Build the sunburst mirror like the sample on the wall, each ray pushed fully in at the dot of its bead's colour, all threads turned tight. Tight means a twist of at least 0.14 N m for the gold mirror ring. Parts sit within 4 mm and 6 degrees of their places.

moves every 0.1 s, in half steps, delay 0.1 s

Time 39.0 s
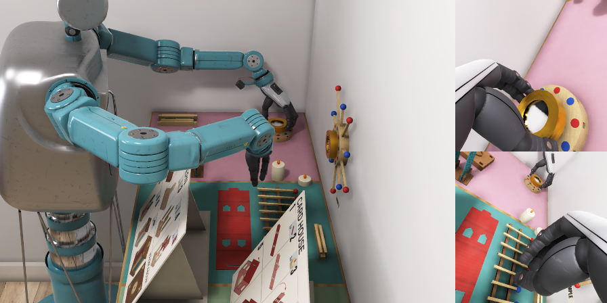C532 R515721575500600500530500595012t515533625i521560625m504560625e457662506 L539758711501600500419500558062t515492624i522414625m504415625e451703719

hold
hold
L497514499
L498518501
L498518501499508503500t503472496m500510499
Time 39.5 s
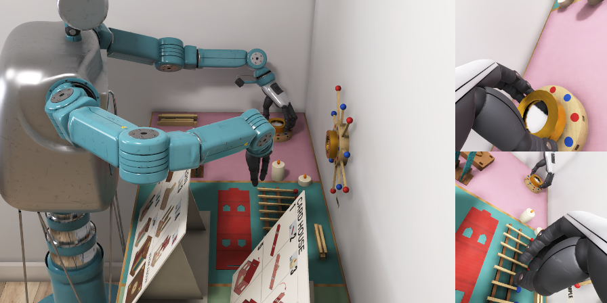C532 R515721575500600500530500595012t515533625i521560625m504560625e457662506 L539758711501600500421501562062t515492624i522414625m504415625e452701717

L498518501499514503500
L499518503501518502500
L495518498500518500500e538454452
L492518498500512500500e523470467
Le508492486
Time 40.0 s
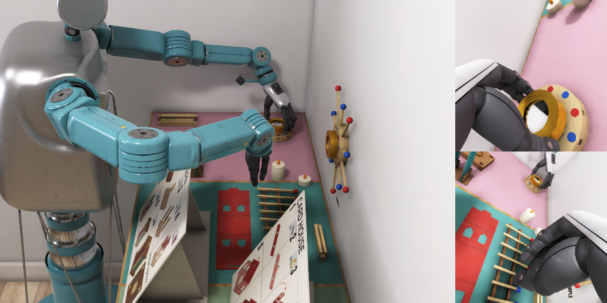C532 R515721575500600500530500595012t515533625i521560625m504560625e457662506 L539758711501600500430501571062t516492624i522414625m504415625e460692709

hold
L495518498499500503500
hold
hold
L496508500t501479498i499513499m500507499
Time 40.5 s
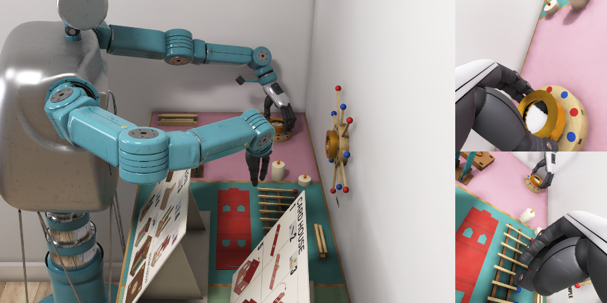C532 R515721575500600500530500595012t515533625i521560625m504560625e457662506 L539758711501600501430501572062t515492624i522414625m504415625e460691708

L497500499500500504500t500493500i500504500m500502500
L497498499t500501500i500499500m500499500
L498500501499498503500t500501500e489516513
L501500502498488501500t500502500i500499500m500499500e468546542
L501500502500478500500t500502500i500498500m500498500
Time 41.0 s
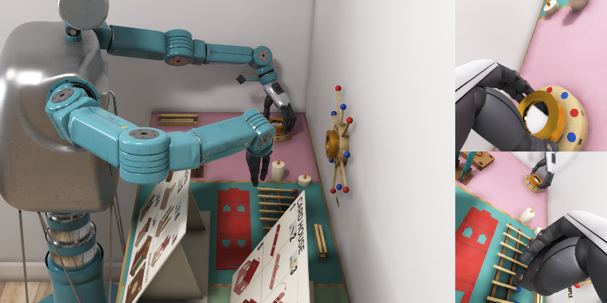C532 R515721575499600500530500595012t515533625i521560625m504560625e457663506 L539758711499600501428499569067t515495624i521412625m503413625e457695712

L498502501500462500500t500506500i500495500m500494500
L498500501500444500500t500505500i500494500
L499500498499434498500t500503500i500496500m501497500
L500498496499428498500t501500500i499500500
L500500496497420499500t500499500i500502500
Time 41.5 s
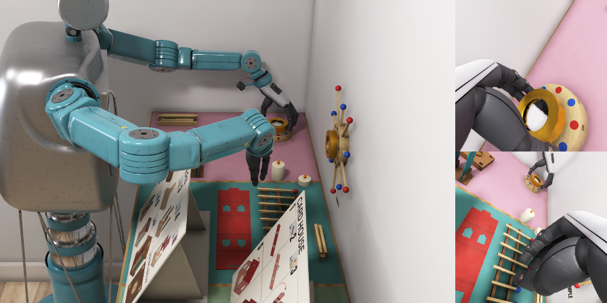C532 R515721576500600500530500595012t515533625i521560625m504560625e457663506 L538758711499600501403498526077t515499624i521406625m504408625e445707724

L501500497497412499500e490526490
L502500499499402498500
L502498499500394500500
L502500499500390500500
L502498499502392499500
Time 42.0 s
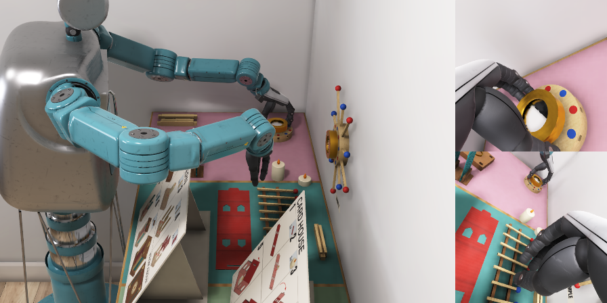C532 R515721576500600500530500595012t515533625i521560625m504560625e457662506 L539758711499600498420499440076t515499624i521408625m504408625e448711715

L500500500502402499500
L500500500501412502500
L499500498501432502500
L498498496501466502500
hold
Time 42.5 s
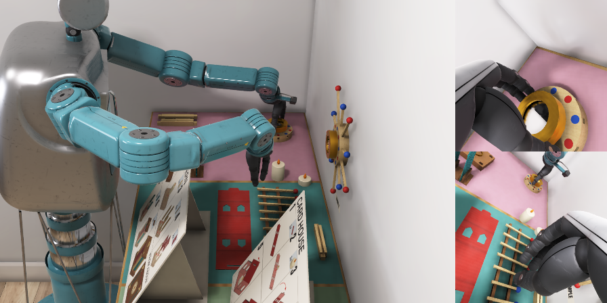C532 R515721575500600500530500595012t515533625i521560625m504560625e457662506 L539758711501600499474499403076t515499624i521408625m504408625e459703696

hold
L500502500500500500500
hold
hold
L499500498t500494500i500507500m500505500
L501496497501500502500
